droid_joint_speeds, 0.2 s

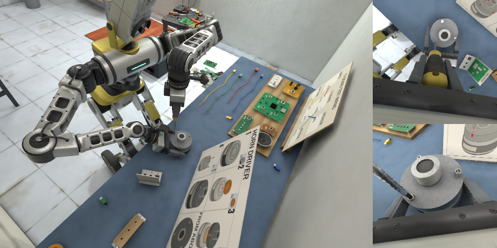R joints 83 56 -101 129 -150 31 56, 439 -52 805, 56 66 -50, 76 -65 0, 92. L joints 123 1 -94 73 -57 97 -65, 401 -56 990, 0 0 -100, 68 -73 0, 33. Torso joints 237. Base. Camera 749 -440 1538, -39 51 -77, 71 69 10

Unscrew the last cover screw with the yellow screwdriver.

[0.00, 0.00, 0.00, 0.00, 0.00, 0.00, 0.00, 0.25, 0.18, -0.04, -0.25, -0.02, 0.24, -0.13, 1.98, 0.84, 0.001, 0.000, 0.000, 0.00]
